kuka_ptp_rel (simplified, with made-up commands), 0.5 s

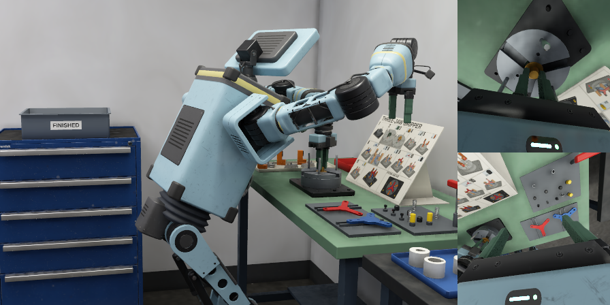R joints 152 62 -95 92 -72 114 -131, 462 -401 309, 1 0 -100, -27 -96 0, 110. L joints 129 8 -99 102 101 -81 25, 406 -35 91, 0 0 -100, 92 38 0, 19. Torso joints 405. Base. Camera -665 -1852 487, 35 92 -17, 93 -36 1

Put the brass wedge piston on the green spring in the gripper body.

L: PTP_REL {A1 -0.58, A2 -0.07, A3 -0.45, A4 0.04, A5 -0.65, A6 0.45, A7 0.12}
L: GRIP(10.3)
